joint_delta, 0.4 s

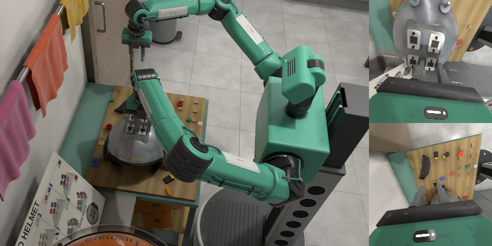R joints 120 35 -107 77 -66 97 -52, 665 -242 308, -1 0 -100, -100 -3 1, 33. L joints 126 20 -114 92 -59 88 -25, 569 78 264, -2 14 -99, -100 -4 2, 33. Torso joints 504. Base. Camera 388 966 1350, 3 -66 -75, -98 -15 10

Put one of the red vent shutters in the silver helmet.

R499511478444495505528500 L523519530548517502469500 B500500500
